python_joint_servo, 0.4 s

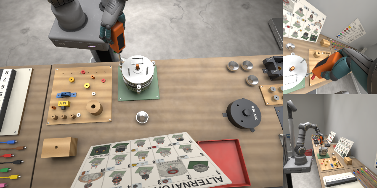R joints -37 9 32 92 -40 91 107, 311 293 290, -2 0 -100, 80 -59 -1, 36, tips 13 15 104, 17 63 105, 3 63 105. Torso joints 571. Base. Camera 642 403 674, -35 -2 -94, -10 100 1
arm.servo_j([-0.637, 0.158, 0.550, 1.604, -0.691, 1.597, 1.873])
arm.gripper.move(0.036)
arm.move_thumb(0.013, 0.015, 0.104)
arm.move_index(0.017, 0.063, 0.105)
arm.move_middle(0.003, 0.063, 0.105)
torso.move(0.571)
base.move(0.000, 0.000, 0.000)

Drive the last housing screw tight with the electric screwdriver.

arm.servo_j([-0.637, 0.159, 0.550, 1.612, -0.687, 1.592, 1.878])
arm.gripper.move(0.021)
arm.move_thumb(0.015, 0.048, 0.093)
arm.move_index(0.017, 0.040, 0.098)
arm.move_middle(0.003, 0.050, 0.101)
